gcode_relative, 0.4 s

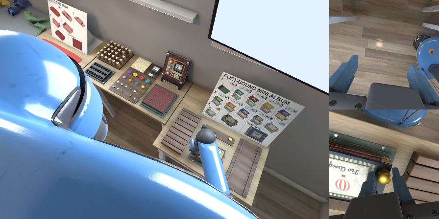R 352 5 78, -1 0 -100, -45 89 1, 31. L 258 698 200, 0 0 -100, 0 -100 0, 94. Base. Camera 85 35 938, 40 25 -88, 54 -84 0

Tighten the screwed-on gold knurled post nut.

T1 G91 G1 X-0.2 Y-0.1 Z0.7 A0.0 B0.0 C0.3 S0.0
